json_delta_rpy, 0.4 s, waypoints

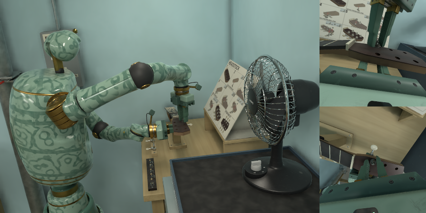R 574 -150 214, -1 -1 -100, 33 -94 0, 21. L 568 -147 172, 97 -25 2, -25 -97 -1, 23. Base. Camera 123 -1350 735, 26 91 -33, 95 -30 -9

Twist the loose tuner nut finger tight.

{"right": {"position": {"x": -0.3, "y": 0.6, "z": 0.5}, "rotation": {"roll": 0.7, "pitch": 0.3, "yaw": 53.3}}, "left": {"position": {"x": -0.9, "y": -0.1, "z": 1.3}, "rotation": {"roll": -0.1, "pitch": -0.2, "yaw": -0.1}, "grip": 0.00}}
